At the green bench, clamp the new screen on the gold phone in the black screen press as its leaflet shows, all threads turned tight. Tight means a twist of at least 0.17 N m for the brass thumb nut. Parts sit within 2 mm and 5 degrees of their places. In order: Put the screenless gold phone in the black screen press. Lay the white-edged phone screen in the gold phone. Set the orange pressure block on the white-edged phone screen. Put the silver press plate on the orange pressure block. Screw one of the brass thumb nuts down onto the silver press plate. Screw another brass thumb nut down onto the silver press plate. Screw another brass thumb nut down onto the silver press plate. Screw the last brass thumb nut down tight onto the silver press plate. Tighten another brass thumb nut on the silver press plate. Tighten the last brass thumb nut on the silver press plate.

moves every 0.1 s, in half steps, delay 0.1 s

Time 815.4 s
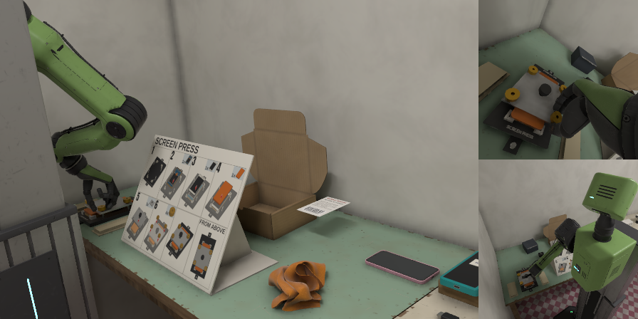C516 R382627599495600492579509560028t515526625i524568625m507568626r490540565e422555550

R497502499497476503500t500506500i500495500m500494500
R497502499t500500499
Rt501512496i499495498m499494497r500500499
Rt502522492i498490496m499489494r500500497
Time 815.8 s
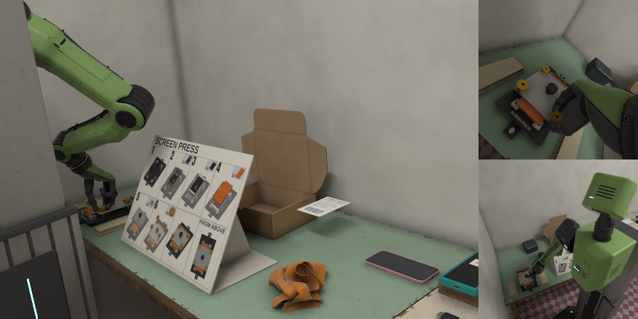C516 R382627599495599489566512574020t515529625i524564626m507564626r490540566e428549551

Rt503530488i498486495m499485493
Rr500500497
R497500499500502500500r500500497
R499500498502514499500
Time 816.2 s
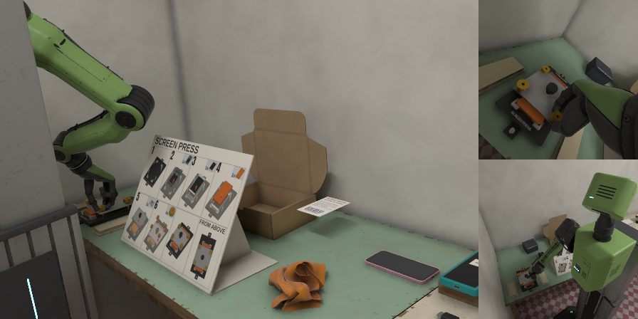C516 R381627599494599489567512574016t515531624i524562625m506563625r490540562e428550551

R499500498504528498500r500500497
R497500499503536497500
R497500499502536495500r500501497
R499500498502536495500
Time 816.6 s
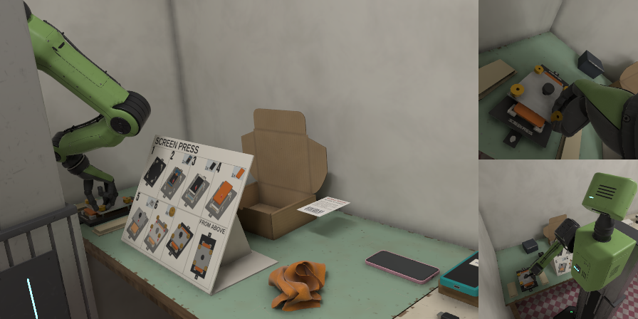C516 R381627599494600492580509560016t512532624i524561625m506564625r490540559e425553550

R499500498505536496500t508528489m499484493r500501498
R498500496505538496500
R498500496504536494500
R499500498502522495500t511527489r500502499
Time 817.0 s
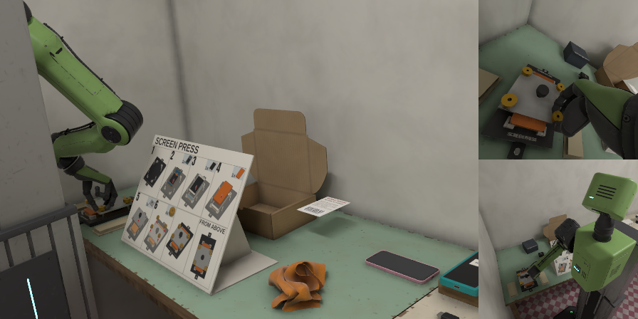C516 R381627599496600497592505538015t510533623i525561625m505564626r490541557e419558550

hold
R500500496500502500500
hold
Rt506520493i497491497m501487495
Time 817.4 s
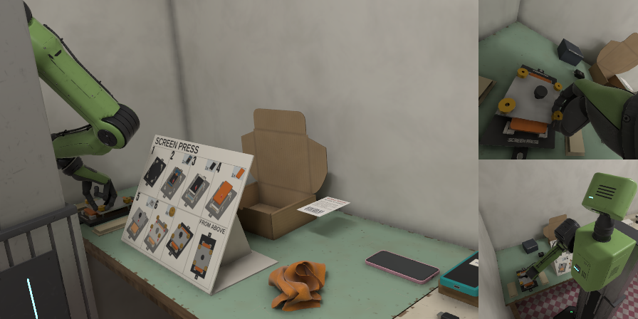C516 R381627600497600498595504532015t514533624i525561625m505564626r490543556e416560550

R501500497t502507498i499497499m500496498
R500500500t500499500i500501500m500501500
Rt500498500i500502500m499502500
Rt500497500i500503500m500503500
Rt500497500i500503500m500503500
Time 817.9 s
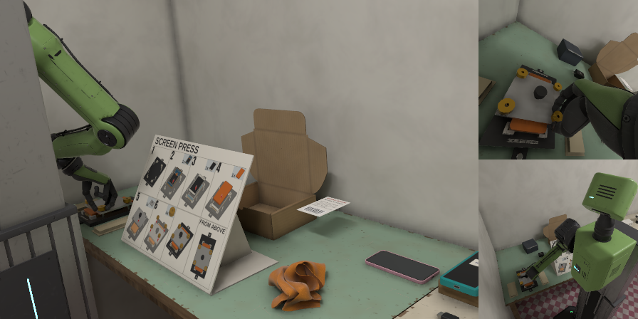C516 R381627600497600498595503531021t513530624i525564625m504567626r490543556e416560551

Rm500502500
Rt501498500i500502500r500498504
Rm501500500
R500496500500500500500t501497500i499502500m501501500r500499504
